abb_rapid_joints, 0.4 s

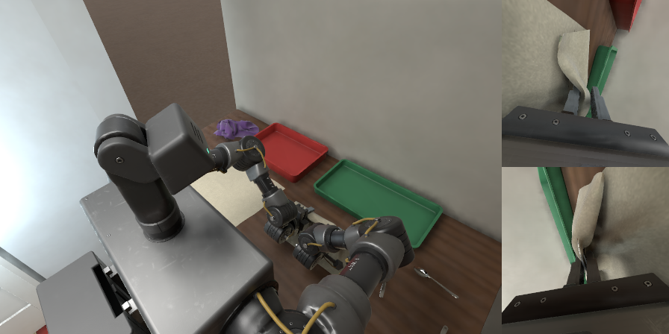R joints 73 1 -132 92 -44 -85 86, 570 -66 859, 92 1 -40, -40 0 -92, 6. L joints 72 1 -130 91 -50 -85 90, 569 65 861, 91 0 -41, 41 1 91, 20. Torso joints 823. Base. Camera 8 -310 1755, 45 58 -68, 73 -67 -9
T_ROB_R: MoveAbsJ [72.6,1.0,-132.4,91.6,-44.0,-84.7,86.2], vmax, fine, tool0;
T_ROB_R: g_MoveTo 6.5;
T_ROB_L: MoveAbsJ [71.5,1.0,-129.5,91.1,-50.5,-85.0,90.3], vmax, fine, tool0;
T_ROB_L: g_MoveTo 20.1;
Set_torso [823.3];
Set_base [0.0,0.0,0.0];

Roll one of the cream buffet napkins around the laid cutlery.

T_ROB_R: MoveAbsJ [72.6,1.1,-132.3,91.6,-43.9,-84.7,86.2], vmax, fine, tool0;
T_ROB_R: g_MoveTo 5.9;
T_ROB_L: MoveAbsJ [71.5,0.9,-129.6,91.1,-50.5,-85.1,90.3], vmax, fine, tool0;
T_ROB_L: g_MoveTo 17.1;
Set_base [0.2,0.0,0.0];
